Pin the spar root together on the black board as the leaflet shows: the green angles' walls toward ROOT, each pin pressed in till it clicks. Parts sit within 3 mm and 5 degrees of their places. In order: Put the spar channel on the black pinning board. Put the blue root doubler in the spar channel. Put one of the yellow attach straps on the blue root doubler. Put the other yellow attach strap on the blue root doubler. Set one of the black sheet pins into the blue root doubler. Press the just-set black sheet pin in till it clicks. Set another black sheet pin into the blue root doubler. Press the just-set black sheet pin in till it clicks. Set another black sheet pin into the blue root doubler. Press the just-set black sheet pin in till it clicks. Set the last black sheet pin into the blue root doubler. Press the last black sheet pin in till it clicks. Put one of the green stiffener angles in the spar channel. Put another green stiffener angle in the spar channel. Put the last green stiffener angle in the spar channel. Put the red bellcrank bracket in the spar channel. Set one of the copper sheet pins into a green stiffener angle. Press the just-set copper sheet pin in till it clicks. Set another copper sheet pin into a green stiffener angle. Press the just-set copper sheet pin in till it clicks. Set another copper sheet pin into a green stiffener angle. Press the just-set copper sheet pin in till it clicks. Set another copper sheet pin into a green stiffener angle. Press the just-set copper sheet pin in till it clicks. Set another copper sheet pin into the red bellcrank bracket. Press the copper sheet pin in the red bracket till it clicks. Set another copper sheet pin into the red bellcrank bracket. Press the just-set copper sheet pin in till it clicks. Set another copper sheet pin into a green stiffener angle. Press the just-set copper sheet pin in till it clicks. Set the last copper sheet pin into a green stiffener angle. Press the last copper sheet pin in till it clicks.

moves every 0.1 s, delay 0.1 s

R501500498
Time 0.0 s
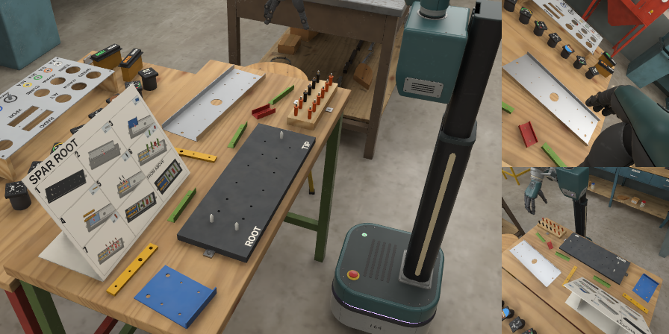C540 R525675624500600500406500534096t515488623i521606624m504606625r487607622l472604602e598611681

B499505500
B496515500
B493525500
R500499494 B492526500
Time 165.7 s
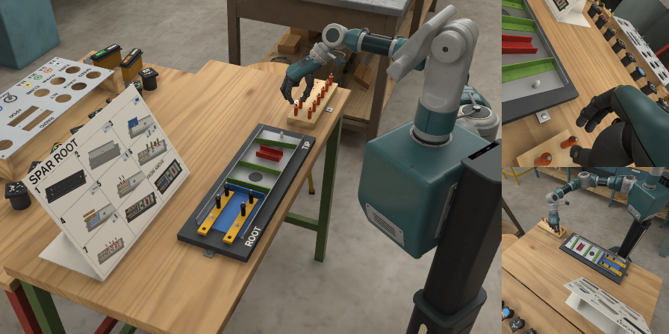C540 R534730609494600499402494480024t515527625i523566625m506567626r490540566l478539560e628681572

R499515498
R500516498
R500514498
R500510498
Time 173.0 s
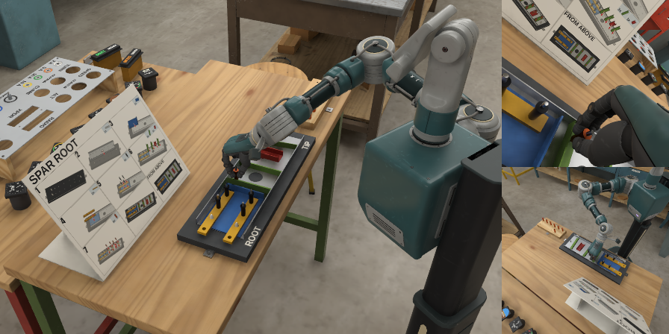C540 R488739530497600506408495539004t516537625i524554625m505558626r491542557l478542551e580674563

R500490498t500498500i500503500m500502500
R500482499t500495500i500507500m500505499r500500501l501500501
R503480499497500498500t499490500i501511500m500509499r500498503l500500503
R506482497493500497500i500509500m501508499r500498506l501498504
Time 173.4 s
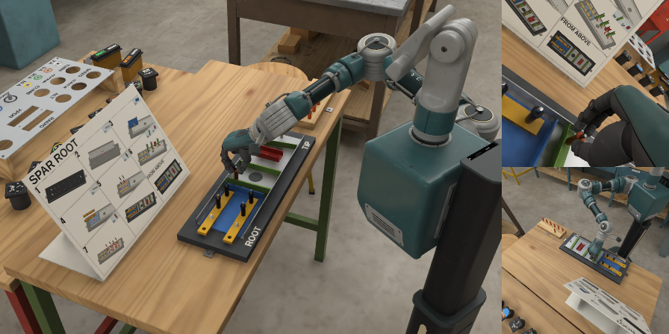C540 R489733530498600505408496539015t516532625i524561625m506563625r491542558l478542553e581670564

R508489496494500498500t499495500m501504500l500499503
R510496495498500499500r499500504l501498504
R507503496m500499500r499500502e503498501
R502506497m500499500r500500502l501499503
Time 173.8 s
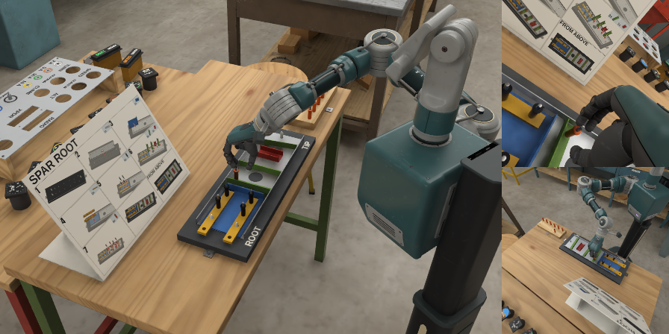C540 R493731528500600500408500540025t515527625i524567625m506567625r490540564l479539558e584669565

R500508498r500500502
R500508498
R500508499
R500508499
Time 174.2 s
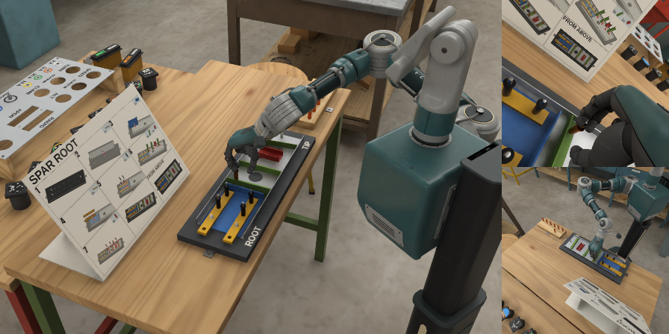C540 R493734528500600499408500539025t515527625i524567625m506566625r490540566l479539559e583671565

R501508499
R501511500i499500501
R501513500
R502515500i499502502m500502502
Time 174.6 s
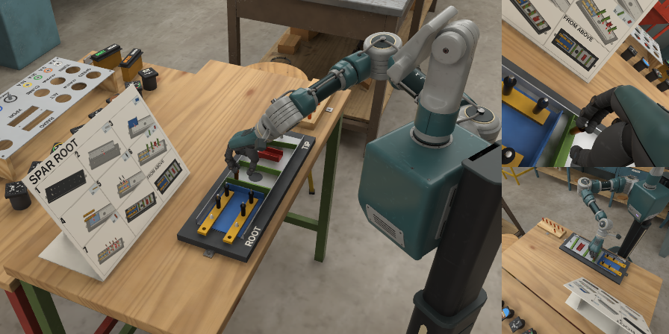C540 R492735528498600500408498539022t515527625i523563624m506564624r490540566l479539559e583672565

Ri500504502m500503502
hold
R502511500i501507502m500504502
Ri501508502m500505502
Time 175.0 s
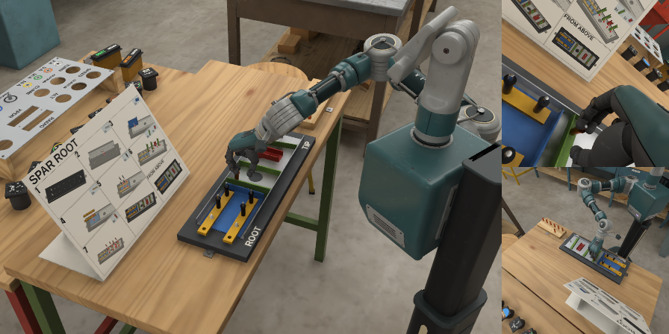C540 R492736528498600500408498539022t515527625i523562625m506564625r490540566l479539559e584673565

R502510499
R501504499i501509502m501505502
R500497498
R499490498i501507502
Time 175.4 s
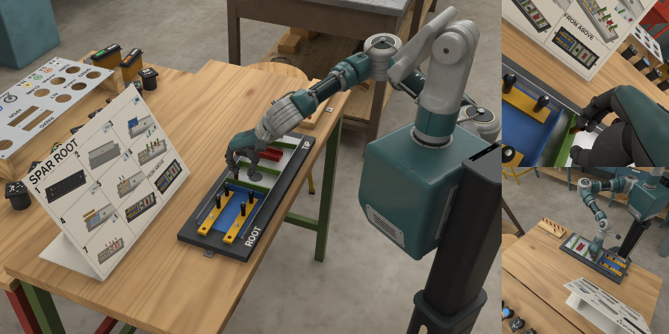C540 R493735528499600500408500539026t515527625i524568626m506568626r490540566l479539559e584672565

R500483500e502487500
R507478507i500499500m500499500e512484504
R514477517i499495499m499497499e523486508
R522485530e533494511
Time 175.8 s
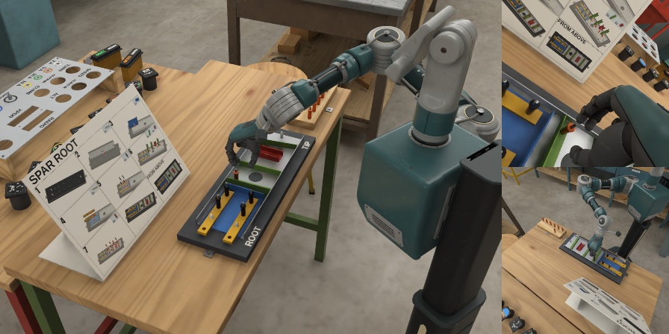C540 R495727532500600500408500539028t515527625i524570627m507568626r490540566l479539559e588666567

R528495539500500501500i500496499e544498513
R530501543
R530502543501500501500
R530503542
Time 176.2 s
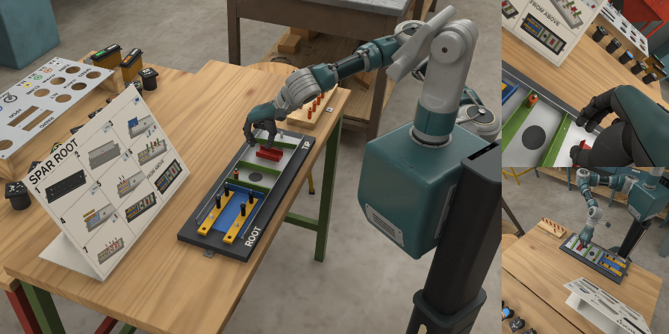C540 R510726553498600500408498540025t515527625i524566626m506567626r490540566l479539559e608667572

R530503542
R530503543e540502500
R530503542501500501500e539502498
R530502542e537505497
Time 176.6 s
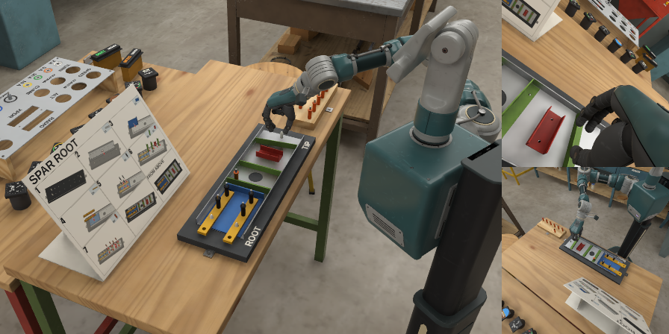C540 R521727570497600501408497539025t515527625i524566626m506567626r490540566l479539559e626668572

R530503542e533506496
R530504543e531503494
R530503542501500501500
R530502542
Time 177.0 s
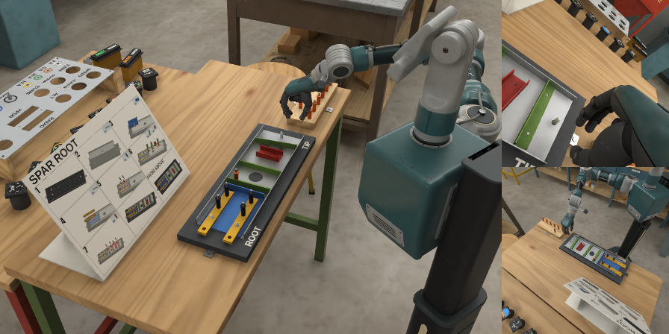C540 R536729592495600502408495539025t515527625i524566626m506567626r490540566l479539559e640670569

R529504540
R522511530
R513517519
R506520508e501505500
